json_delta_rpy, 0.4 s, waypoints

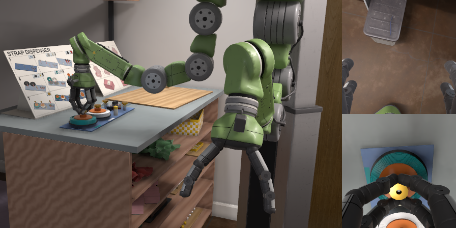R 472 -449 67, 0 -1 -100, 73 -69 1, 0, tips 19 -7 146, 18 5 146, -18 6 146, -18 -5 145. L 425 541 133, 30 30 -91, 82 -57 8, 126, tips 18 74 147, 18 -74 147, -18 -74 147, -18 74 147. Base. Camera 792 1107 449, -40 -89 -24, -92 40 3

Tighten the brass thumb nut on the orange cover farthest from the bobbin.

{"right": {"position": {"x": -0.4, "y": 0.2, "z": 0.3}, "rotation": {"roll": 0.0, "pitch": 0.2, "yaw": -18.0}, "grip": 0.15, "thumb": {"thumb_x": 0.1, "thumb_y": -10.4, "thumb_z": 1.3}, "index": {"index_x": 0.0, "index_y": 13.8, "index_z": 0.7}, "middle": {"middle_x": 0.0, "middle_y": 9.9, "middle_z": 0.8}, "ring": {"ring_x": 0.0, "ring_y": -11.9, "ring_z": 0.9}}, "left": {"position": {"x": -0.1, "y": 0.1, "z": 0.0}}, "base": {"forward": -0.1, "left": 0.1, "turn_left": 0.0}}
